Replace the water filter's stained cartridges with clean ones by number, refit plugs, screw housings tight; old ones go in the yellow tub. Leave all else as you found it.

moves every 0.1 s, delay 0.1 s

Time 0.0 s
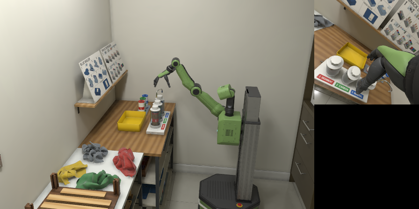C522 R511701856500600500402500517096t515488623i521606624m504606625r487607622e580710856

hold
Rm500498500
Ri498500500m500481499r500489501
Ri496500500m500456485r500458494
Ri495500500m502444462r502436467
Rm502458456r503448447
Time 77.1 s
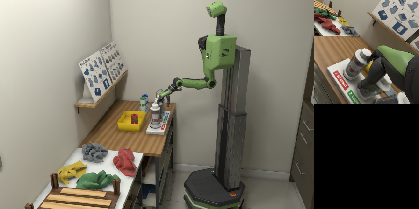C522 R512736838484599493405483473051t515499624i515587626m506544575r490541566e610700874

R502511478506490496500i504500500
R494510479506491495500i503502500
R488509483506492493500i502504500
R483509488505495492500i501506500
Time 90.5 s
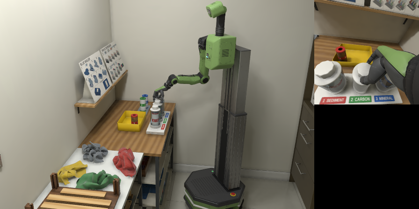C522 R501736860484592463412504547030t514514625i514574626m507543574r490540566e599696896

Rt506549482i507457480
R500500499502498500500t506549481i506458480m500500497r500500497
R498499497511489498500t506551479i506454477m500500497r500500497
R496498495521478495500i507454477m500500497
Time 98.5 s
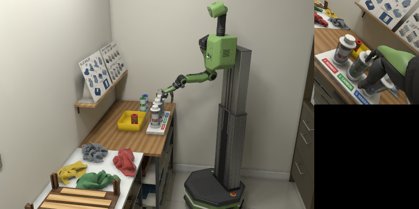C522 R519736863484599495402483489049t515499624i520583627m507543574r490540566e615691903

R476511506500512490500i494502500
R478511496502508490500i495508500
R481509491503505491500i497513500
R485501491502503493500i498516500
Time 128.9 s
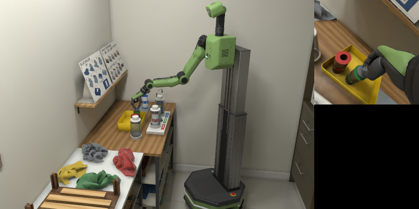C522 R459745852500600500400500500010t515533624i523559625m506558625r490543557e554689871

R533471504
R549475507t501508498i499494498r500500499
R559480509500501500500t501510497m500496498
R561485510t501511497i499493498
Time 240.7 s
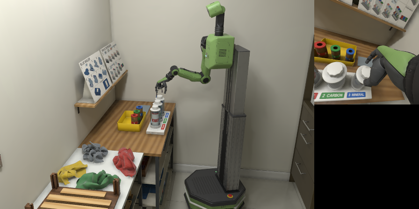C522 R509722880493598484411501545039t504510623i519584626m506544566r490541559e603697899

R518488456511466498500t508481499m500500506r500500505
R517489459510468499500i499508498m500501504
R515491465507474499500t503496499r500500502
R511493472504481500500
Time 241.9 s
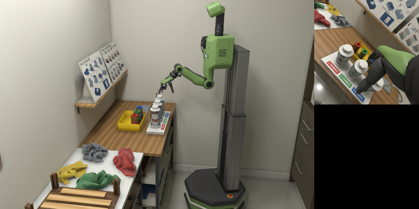C522 R519716858500600500401500488071t515488623i515604624m506544574r490540566e606701874

hold
hold
hold
hold
hold
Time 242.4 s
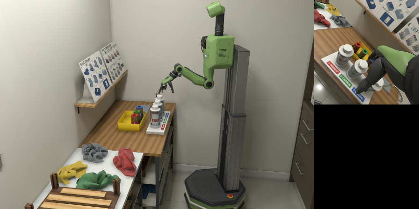C522 R519716858500600500401500488071t515488623i515604624m506544574r490540566e606701874

hold
hold
hold
hold
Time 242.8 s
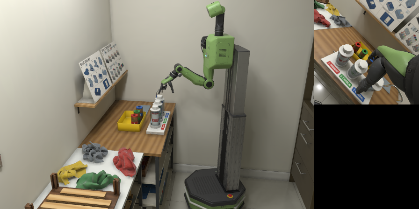C522 R519716858500600500401500488071t515488623i515604624m506544574r490540566e606701874

hold
hold
hold
hold
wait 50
done
